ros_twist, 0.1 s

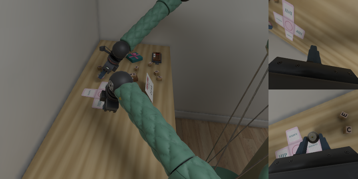R 849 -306 68, 52 -8 -85, -15 -99 0, 39. L 763 -3 111, 36 -29 -89, -14 92 -36, 0. Base. Camera 606 608 717, 5 -78 -63, -99 -10 5

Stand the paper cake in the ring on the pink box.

right_twist: {linear: {x: -0.074, y: 0.220, z: -0.023}, angular: {x: 0.00, y: 0.00, z: 0.00}}
right_gripper: {position: 0.037}
left_twist: {linear: {x: 0.000, y: 0.000, z: 0.000}, angular: {x: 0.00, y: 0.00, z: 0.00}}
left_gripper: {position: 0.000}
cmd_vel: {linear: {x: 0.000, y: 0.000}, angular: {z: 0.00}}
